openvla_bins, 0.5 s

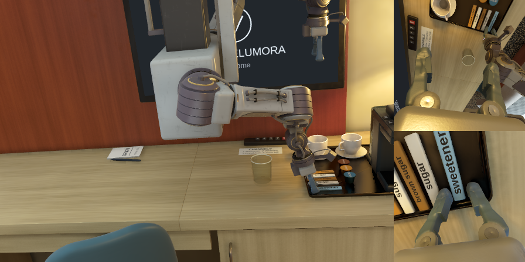R 374 176 1289, 40 86 32, -11 39 -91, 21. L 388 -247 1296, 11 92 38, -12 39 -91, 72. Base. Camera 708, -11 -92 -38

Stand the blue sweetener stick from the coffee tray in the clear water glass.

128 128 128 129 128 129 48 128 128 128 128 128 128 255 128 128 128
